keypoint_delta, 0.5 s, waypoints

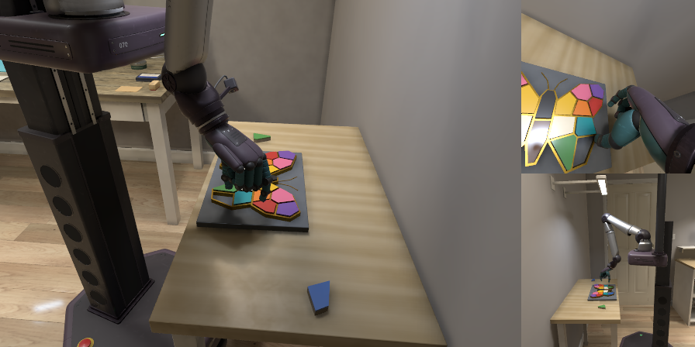R -23 374 528, 0 100 1, 87 0 -50, 42, tips 15 8 124, 15 85 125, 7 44 74, -10 40 66, -22 39 59. Base. Camera 444, 1 54 84, 100 -2 0

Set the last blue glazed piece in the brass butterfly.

R534499442487500456511500541t500500500i500500500m500500499r500500501l501500499 B500500500
